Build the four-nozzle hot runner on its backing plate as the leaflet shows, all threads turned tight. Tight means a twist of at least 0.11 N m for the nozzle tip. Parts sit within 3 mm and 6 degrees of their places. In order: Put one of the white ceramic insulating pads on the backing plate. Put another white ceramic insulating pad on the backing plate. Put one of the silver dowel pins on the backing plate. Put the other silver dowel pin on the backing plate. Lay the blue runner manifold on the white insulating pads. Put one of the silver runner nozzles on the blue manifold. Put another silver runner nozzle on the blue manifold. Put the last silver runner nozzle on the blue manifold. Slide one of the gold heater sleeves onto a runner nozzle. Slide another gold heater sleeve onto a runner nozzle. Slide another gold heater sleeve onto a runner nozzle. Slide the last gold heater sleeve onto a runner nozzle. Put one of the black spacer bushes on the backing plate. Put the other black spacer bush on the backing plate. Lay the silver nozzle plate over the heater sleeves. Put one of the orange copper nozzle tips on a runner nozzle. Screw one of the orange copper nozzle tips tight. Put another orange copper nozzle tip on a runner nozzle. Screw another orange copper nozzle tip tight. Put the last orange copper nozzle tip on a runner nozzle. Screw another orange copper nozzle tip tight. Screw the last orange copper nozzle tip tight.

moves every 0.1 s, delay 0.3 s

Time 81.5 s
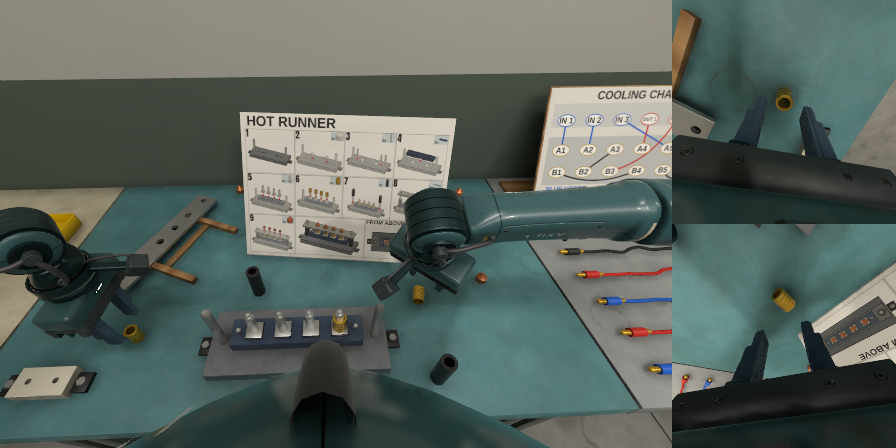C546 R540609321525592530421501561040e601549299 L409617302500600499504499400040e364540247

R500510501506483497500
R499511502506484497500
R499511502507484498500
R498509502506485498500
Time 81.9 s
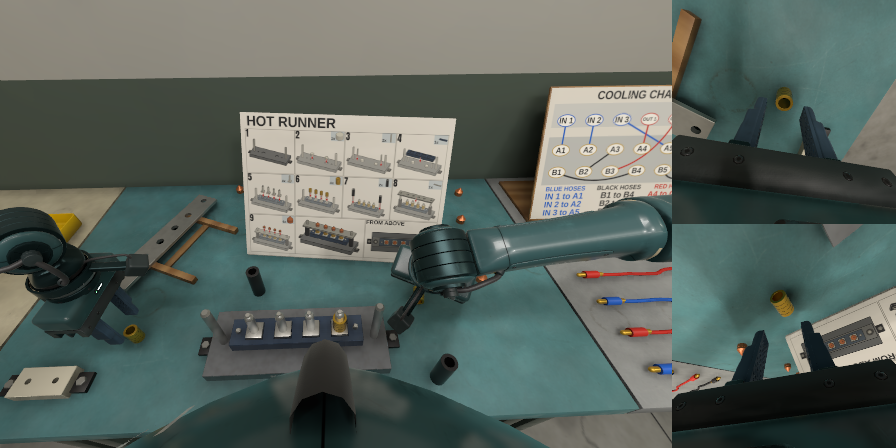C546 R541614322520587545408501539040e603550297 L409617302500600499504499400040e365540247

R499505501504491499500
hold
hold
hold
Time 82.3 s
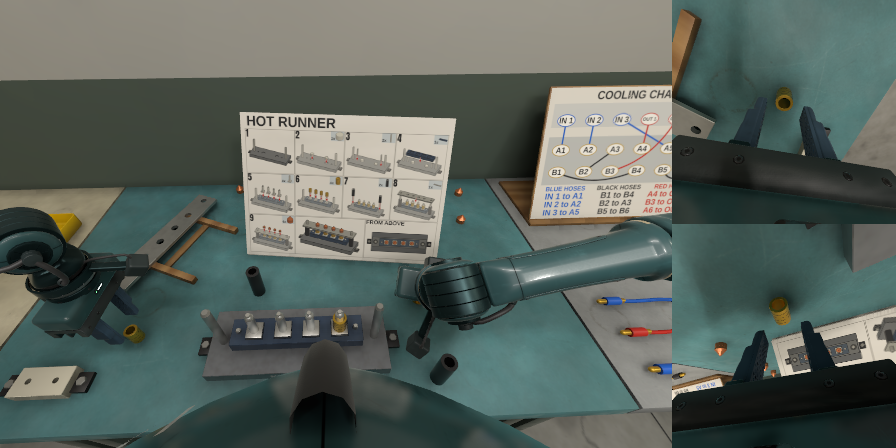C546 R540618323513582555402501520040e605551295 L409617302500600499504499400040e364540247

R500510501500502500500
R501519501500504500500
R501519500
R500514500
R500508499
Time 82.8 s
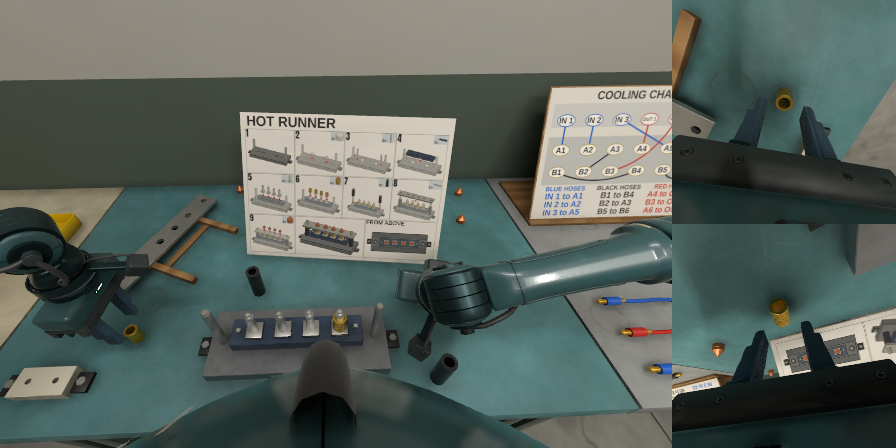C546 R540619323513582555402501521040e604552295 L409617302500600499504499400040e364540247

hold
R500500500
R500500500500500500460
hold
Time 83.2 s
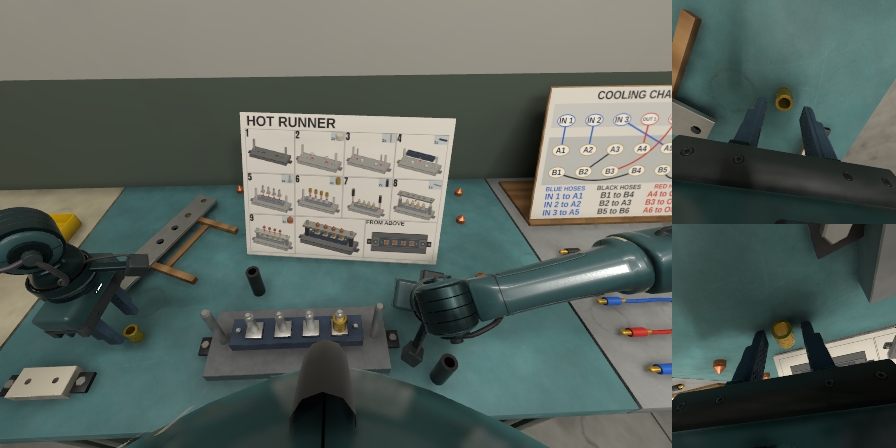C546 R540626323514582555403501524040e603556295 L409617302500600499504499400040e364540247

hold
hold
hold
hold
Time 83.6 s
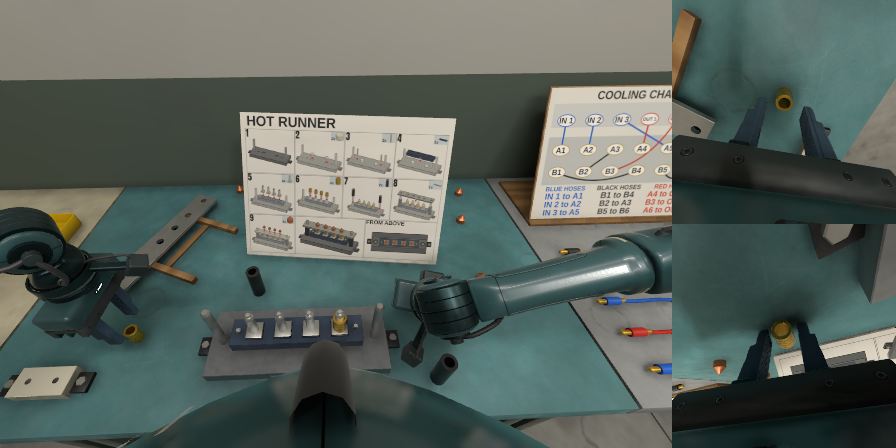C546 R540626323514582555403501524022e603556295 L409617302500600499504499400040e364540247

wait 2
R500485500
R499470500499500500500
R495464499496499501500
R491468496491499502500
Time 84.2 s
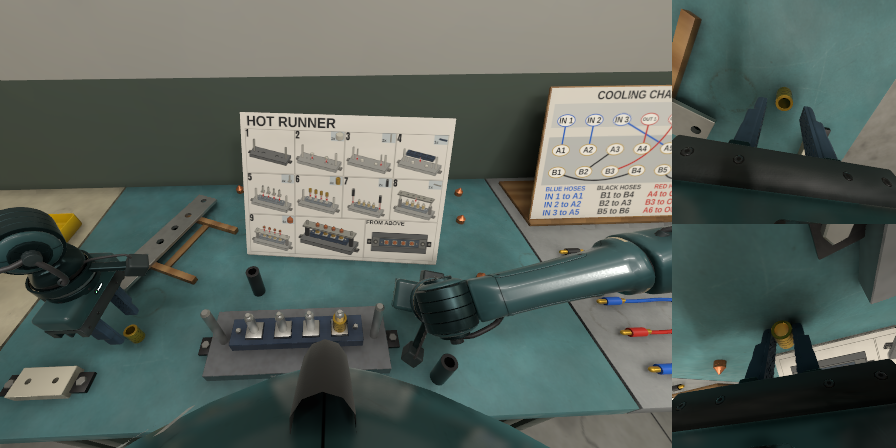C546 R540625323515582555403501524021e603555295 L409617302500600499504499400040e364540247

R485476494487498503500
R481484492484497503500
R479487491482497503500e488487510
R477488490481497504500e488488510
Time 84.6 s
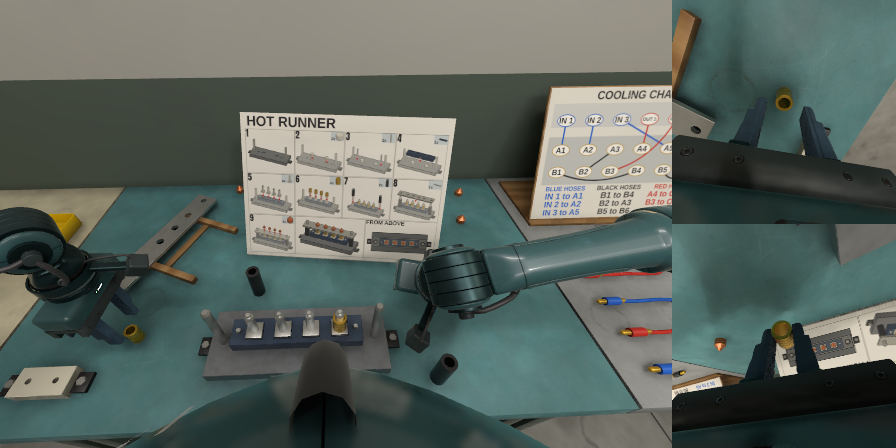C546 R537611322512587547403501522021e604547297 L409617302500600499504499400040e364540247

R477489490482497504500
R478489490482497503500
R478490490482497503500
R477490489482497503500
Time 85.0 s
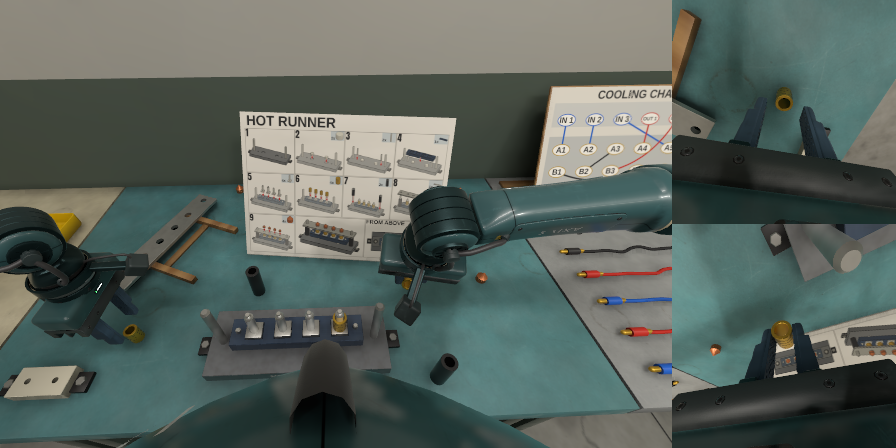C546 R529606318506596526402501518021e600543300 L409617302500600499504499400040e364540247

R478489489482497502500
R478489489482497502500
R478489490482497502500
R478488490482496502500
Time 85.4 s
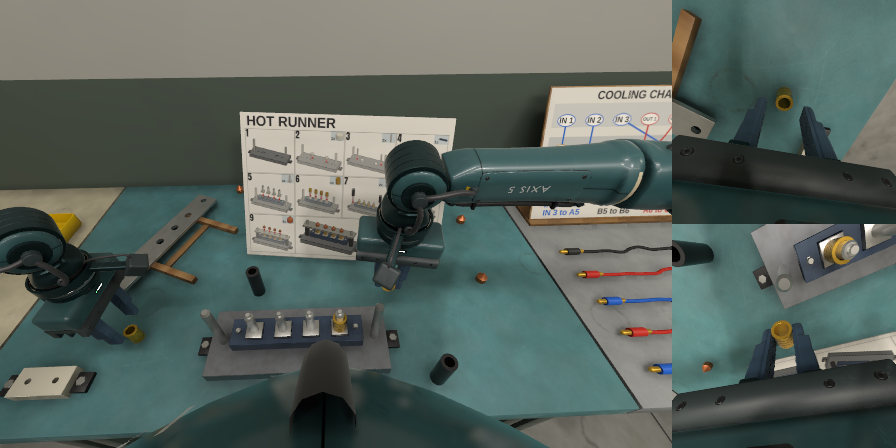C546 R518600313500600496401501513021e591542305 L409617302500600499504499400040e364540247

R478487490482496501500
R478488489482497501500
R478489489481497501500
R478488490481497501500
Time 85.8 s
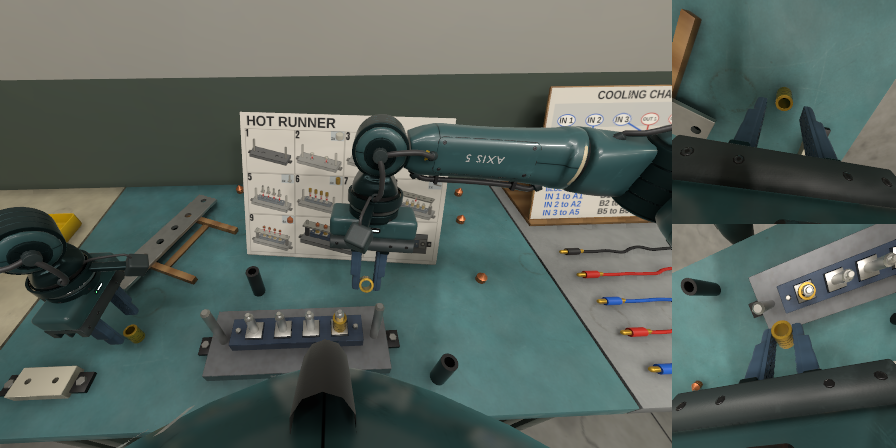C546 R508595309498595468400501507021e581544310 L409617302500600499504499400040e364540247

R477490490482497501500
R477494490482497501500
R478499490482497500500
R481505491483497500500
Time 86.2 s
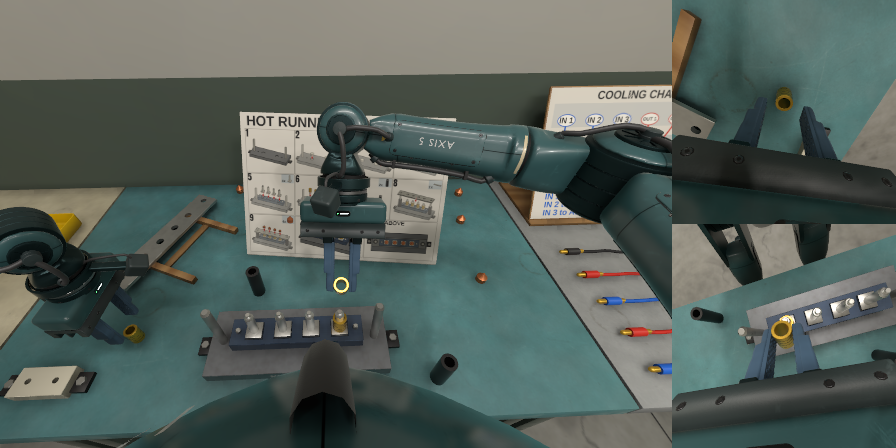C546 R498589304499582443400500502021e568548312 L409617302500600499504499400040e364540247

R488511493485497500500
R495513496487498499500e484511498
R498509498492499499500e491503499
hold
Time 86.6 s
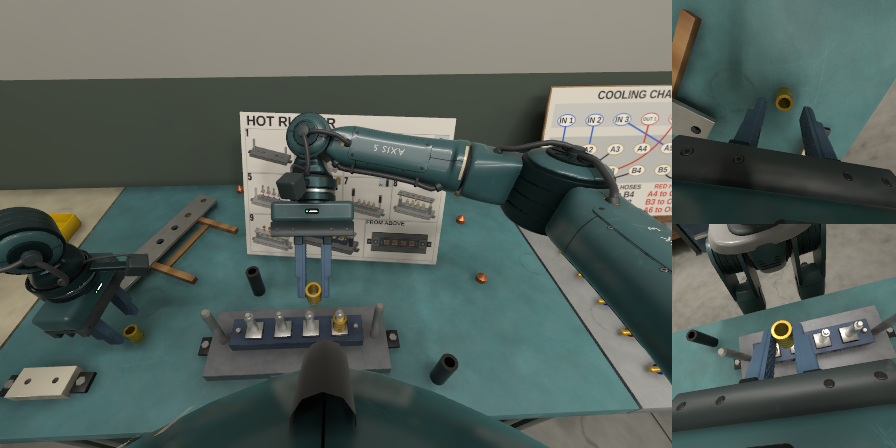C546 R490589301502567425400500498021e559553313 L409617302500600499504499400040e365540247

hold
hold
R501503501 L500510500
R501507501 L500519500
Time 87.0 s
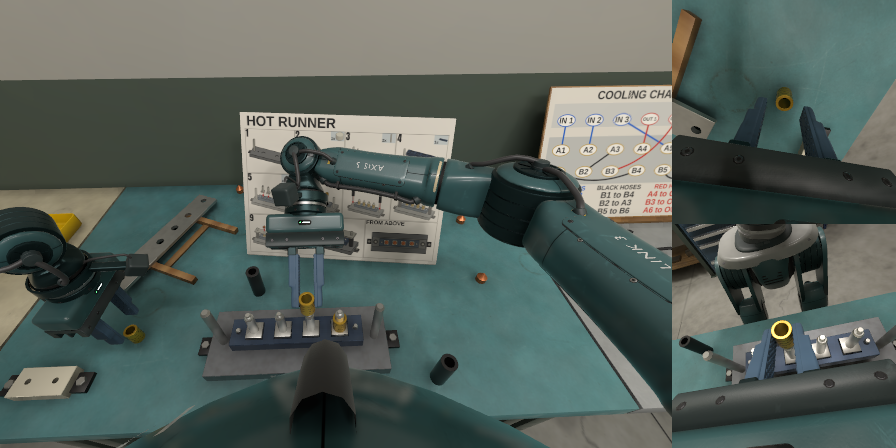C546 R488593300504556417400500496021e554556312 L409617302500600499504499400040e365540247

R500509500 L500519500
R500509500 L500514500500500500460
R500511500 L500508499
R500515500 L500503500
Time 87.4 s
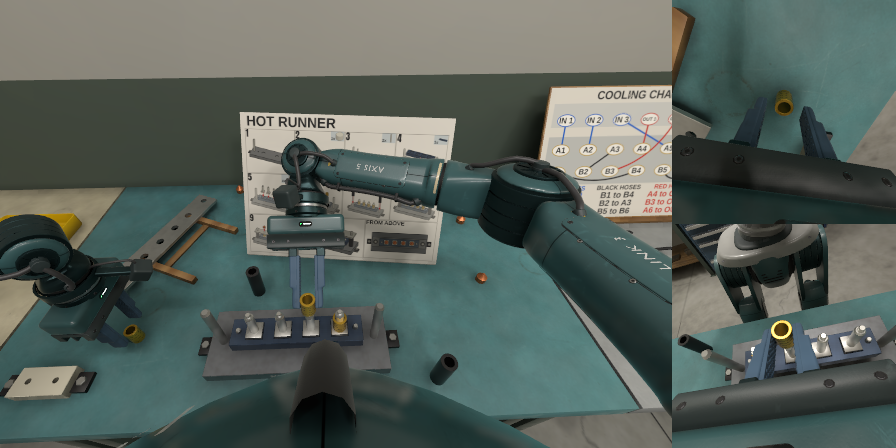C546 R489595300504556418400500496021e554557312 L409622302500600499504499400040e365541249

R500520500
R500522500
R500519500
R500515500
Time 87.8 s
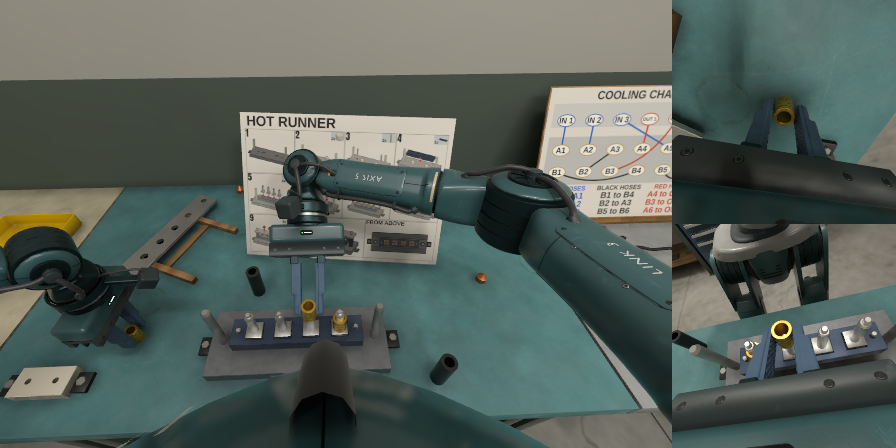C546 R489600300503557418400500496021e553559311 L409625302500600499504499400022e365541249

R500508500
hold
hold
hold
